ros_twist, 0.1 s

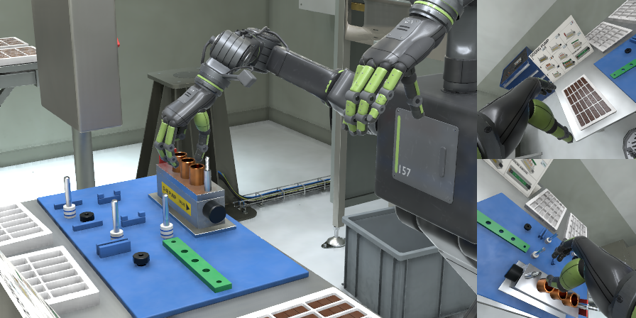R 445 -284 157, -1 -6 -100, 100 -1 -1, 38, tips 15 20 124, 24 73 125, 6 73 125, -10 40 66, -22 39 59. L 370 208 344, 0 0 -100, -100 0 0, 96, tips 15 12 123, 21 -106 124, 4 -106 125, -13 -107 122, -28 -104 102. Base. Camera 1031 991 625, -46 -83 -32, -87 49 -1

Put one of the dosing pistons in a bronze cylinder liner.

right_twist: {linear: {x: 0.164, y: 0.076, z: -0.087}, angular: {x: 0.11, y: -0.01, z: 0.04}}
right_gripper: {position: 0.038}
right_thumb: {thumb_x: 0.000, thumb_y: 0.000, thumb_z: 0.000}
right_index: {index_x: 0.000, index_y: 0.000, index_z: 0.000}
right_middle: {middle_x: 0.000, middle_y: 0.000, middle_z: 0.000}
right_ring: {ring_x: 0.000, ring_y: 0.000, ring_z: 0.000}
right_little: {little_x: 0.000, little_y: 0.000, little_z: 0.000}
left_twist: {linear: {x: 0.008, y: 0.002, z: -0.003}, angular: {x: 0.00, y: 0.00, z: 0.00}}
left_gripper: {position: 0.096}
left_thumb: {thumb_x: 0.000, thumb_y: 0.000, thumb_z: 0.000}
left_index: {index_x: 0.000, index_y: 0.000, index_z: 0.000}
left_middle: {middle_x: 0.000, middle_y: 0.000, middle_z: 0.000}
left_ring: {ring_x: 0.000, ring_y: 0.000, ring_z: 0.000}
left_little: {little_x: 0.000, little_y: 0.000, little_z: 0.000}
cmd_vel: {linear: {x: 0.000, y: 0.000}, angular: {z: 0.00}}
